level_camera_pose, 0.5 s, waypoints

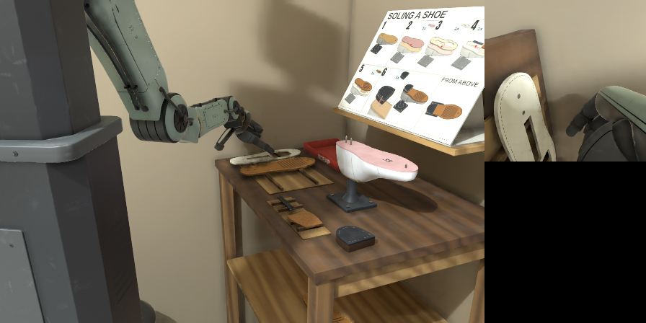R 56 399 1299, 73 64 25, -33 0 95, 57, tips 19 4 148, 19 108 150, 8 53 90, -14 49 80. Camera 1236, -1 33 94, 100 3 0
R514600575573564525467500595057t500500500i500500500m500500500r500500500

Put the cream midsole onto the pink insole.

R514610575573564525467500595057i500501500
